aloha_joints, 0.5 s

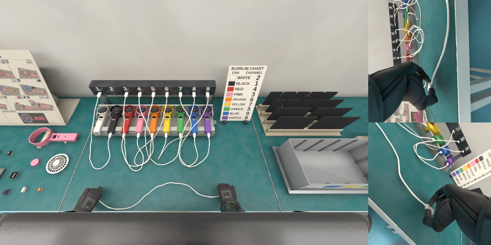R joints -30 38 -47 129 -38 -70 58, 213 -160 20, 2 -21 -98, 100 8 0, 2, tips 14 28 90, 16 49 92, 5 38 53, -8 35 48, -18 35 43. L joints -59 19 13 117 -25 -10 -3, 215 382 20, 35 58 -73, -86 51 -1, 6, tips 14 -26 90, 15 -50 92, 6 -38 53, -8 -36 48, -18 -35 43. Torso joints 817. Base. Head 0 56. Camera 120 0 695, 56 0 -83, 0 -100 0
[-1.035, 0.329, 0.220, 2.044, -0.442, -0.166, -0.049, 0.07, 0.014, -0.026, 0.090, 0.015, -0.050, 0.092, 0.006, -0.038, 0.053, -0.008, -0.036, 0.048, -0.018, -0.035, 0.043, -0.522, 0.660, -0.812, 2.246, -0.659, -1.220, 1.012, 0.03, 0.014, 0.028, 0.090, 0.016, 0.049, 0.092, 0.005, 0.038, 0.053, -0.008, 0.035, 0.048, -0.018, 0.035, 0.043, 0.817, 0.000, 0.000, 0.000, 0.000, 0.976]

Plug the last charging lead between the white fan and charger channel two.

[-0.970, 0.582, 0.037, 2.204, -0.376, -0.342, -0.099, 0.00, 0.015, -0.033, 0.087, 0.016, -0.044, 0.088, 0.006, -0.038, 0.053, -0.009, -0.035, 0.048, -0.018, -0.035, 0.043, -0.292, 0.532, -0.933, 2.277, -0.465, -1.243, 0.585, 0.00, 0.017, 0.038, 0.085, 0.017, 0.040, 0.086, 0.005, 0.038, 0.053, -0.009, 0.036, 0.047, -0.018, 0.035, 0.043, 0.818, 0.000, 0.000, 0.000, 0.000, 0.975]
